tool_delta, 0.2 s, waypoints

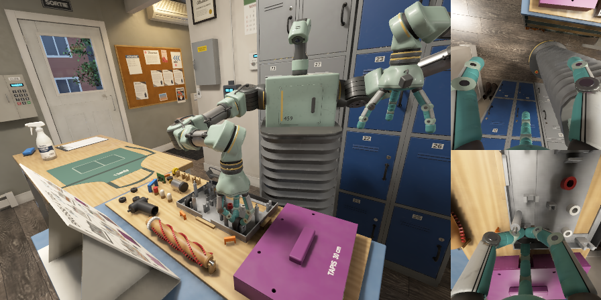R 2 389 503, 1 100 -2, 94 -1 33, 13, tips 0 -11 146, 8 2 146, -22 12 147. L 451 158 569, 0 100 0, -100 0 4, 142, tips 0 82 147, 71 -41 147, -71 -41 147. Base. Camera 445, -2 34 94, 100 7 0

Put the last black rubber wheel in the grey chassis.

R500500465500500500502t500500499i500501500m501500500 L500500500500500500500 B500500500
